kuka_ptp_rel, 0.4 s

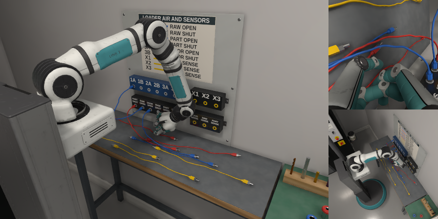R joints 17 69 89 -126 -57 97, 559 27 951, -4 72 -69, 94 27 22, 21, tips 0 -14 145, -14 4 120, 15 22 108, -8 11 147, 20 7 92. Torso joints 933. Base. Camera -322 -642 1646, 73 51 -46, 56 -83 -4

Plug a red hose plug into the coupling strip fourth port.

PTP_REL {A1 -0.81, A2 5.39, A3 -8.01, A4 -6.37, A5 -4.42, A6 0.29}
GRIP(20.9)
